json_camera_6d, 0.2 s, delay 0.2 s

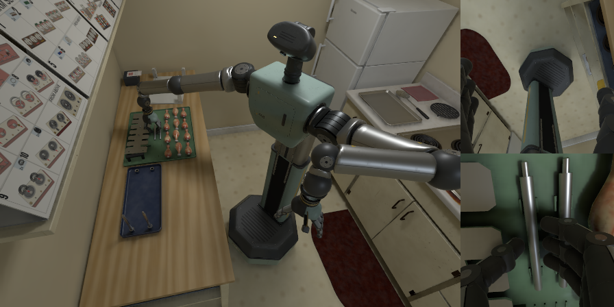R -500 -154 1597, 5 67 74, 98 -18 9, 18, tips 0 -23 145, 23 12 147, 0 13 146, -23 13 146. L 238 238 837, -1 68 74, -94 -25 22, 126, tips 0 76 145, 23 -74 147, 0 -74 147, -23 -74 147. Base. Camera 1106, 1 -68 -74
{"right": {"position": [-0.500, -0.154, 1.597], "rotation": [-0.191, -0.722, 0.665, 0.980, -0.176, 0.091], "gripper": 0.018, "thumb": [0.000, -0.023, 0.145], "index": [0.023, 0.012, 0.147], "middle": [0.000, 0.013, 0.146], "ring": [-0.023, 0.013, 0.146]}, "left": {"position": [0.238, 0.238, 0.837], "rotation": [-0.328, 0.693, -0.642, -0.945, -0.247, 0.216], "gripper": 0.126, "thumb": [0.000, 0.076, 0.145], "index": [0.023, -0.074, 0.147], "middle": [0.000, -0.074, 0.147], "ring": [-0.023, -0.074, 0.147]}, "base": [0.000, 0.000, 0.000]}

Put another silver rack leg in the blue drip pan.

{"right": {"position": [-0.503, -0.153, 1.599], "rotation": [-0.184, -0.727, 0.662, 0.982, -0.164, 0.092], "gripper": 0.018, "thumb": [0.000, -0.022, 0.145], "index": [0.023, 0.012, 0.147], "middle": [0.000, 0.013, 0.146], "ring": [-0.023, 0.013, 0.146]}, "left": {"position": [0.238, 0.238, 0.837], "rotation": [-0.328, 0.693, -0.642, -0.945, -0.247, 0.216], "gripper": 0.126, "thumb": [0.000, 0.076, 0.145], "index": [0.023, -0.074, 0.147], "middle": [0.000, -0.074, 0.147], "ring": [-0.023, -0.074, 0.147]}, "base": [0.000, 0.000, 0.000]}
